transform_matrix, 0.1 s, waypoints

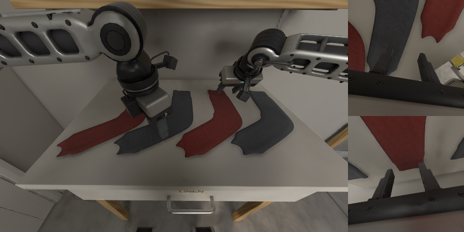R 553 -207 862, 57 0 -82, 0 100 0, 50. L 348 43 873, 10 -13 -99, -80 -61 0, 51. Base. Head 0 41. Camera 124 0 1105, 75 0 -66, 0 -100 0
right matrix: -0.822 0.000 0.570 0.553 0.000 1.000 -0.001 -0.207 -0.570 -0.001 -0.822 0.862; gripper: 0.050
left matrix: 0.598 -0.795 0.099 0.348 -0.785 -0.606 -0.130 0.043 0.163 0.000 -0.987 0.873; gripper: 0.051
base: 0.000 0.000 0.000
head: -0.001 0.720

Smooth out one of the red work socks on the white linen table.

right matrix: -0.824 -0.001 0.566 0.561 -0.001 1.000 0.000 -0.205 -0.566 0.000 -0.824 0.860
left matrix: 0.631 -0.769 0.098 0.348 -0.759 -0.639 -0.124 0.022 0.158 0.004 -0.987 0.870
base: 0.000 0.000 -0.001
head: -0.001 0.728
